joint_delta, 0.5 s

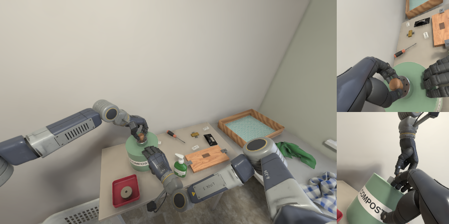R joints 24 69 -132 97 -49 -69 129, 510 33 117, 71 38 -59, 51 28 81, 62, tips 15 8 125, 21 85 126, 4 85 125, -12 86 122, -27 88 109. L joints 30 88 -89 75 88 -53 1, 600 63 190, 0 0 -100, -72 70 0, 21, tips 19 -31 124, 24 -68 126, 5 -65 125, -10 -43 56, -22 -41 51. Torso joints 508. Base. Camera 120 -12 663, 81 -11 -58, -14 -99 0

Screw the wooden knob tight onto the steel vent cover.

R499498498493514513503485t500500500i499491500m500483497l500500500 L482536457535407506732499t500501500i500499500m500500500r500500500l501501501
